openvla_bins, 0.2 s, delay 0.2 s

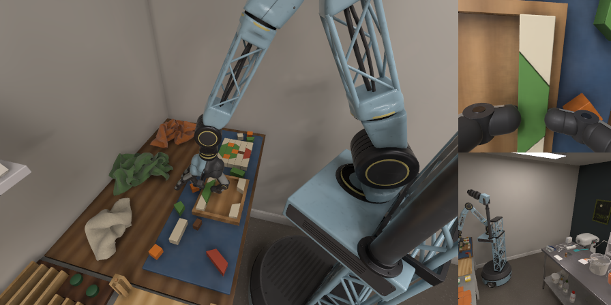R -85 140 813, -9 74 66, -97 -22 12, 21, tips 0 -25 159, 30 110 168, 0 20 161, -30 110 168. Camera 687, 3 -76 -65

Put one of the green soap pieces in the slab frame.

128 128 128 128 128 128 43 128 127 128 128 128 128 128 129 128 128 128 128
